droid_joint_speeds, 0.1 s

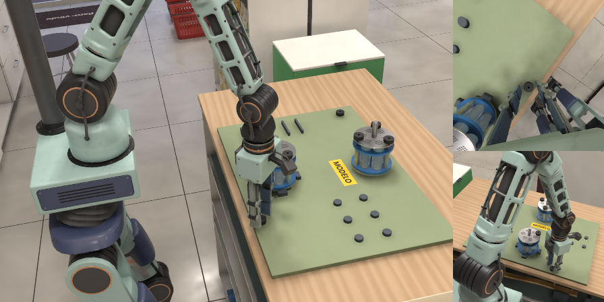R joints 15 29 -12 130 15 23 4, 358 -155 43, -1 0 -100, -68 -74 0, 40. Torso joints 437. Base. Camera 148 -1032 832, 13 82 -56, 98 -20 -7

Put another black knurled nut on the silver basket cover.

[0.00, 0.00, 0.00, 0.00, 0.00, 0.00, 0.00, 0.71, 0.000, 0.000, 0.000, 0.00]
